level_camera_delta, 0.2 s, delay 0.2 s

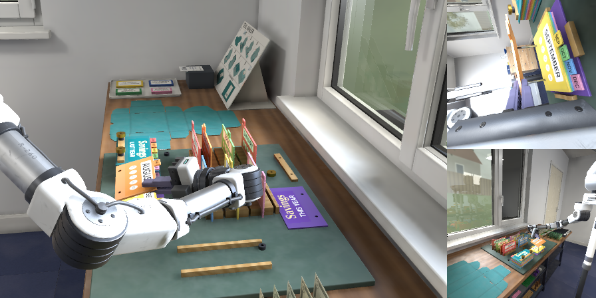R -152 511 960, -91 22 34, 25 97 4, 3. Base. Camera 627, 1 40 92, 100 -2 0

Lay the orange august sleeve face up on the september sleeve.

R500508500500500500497
